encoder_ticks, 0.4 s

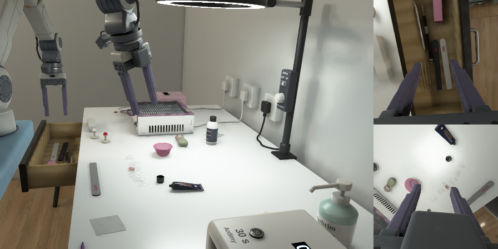R joints -45 18 99 -8 48 105, 638 131 947, 27 11 -96, -79 -55 -28, 51. L joints 77 35 100 5 57 7, 386 572 808, 3 -21 -98, -100 4 -4, 51. Torso joints 576. Camera 531 -604 1136, 27 91 -30, 96 -26 5
1540,2252,3170,1953,2596,3243,51,2928,2444,3186,2107,2692,2126,51,576

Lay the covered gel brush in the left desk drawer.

done
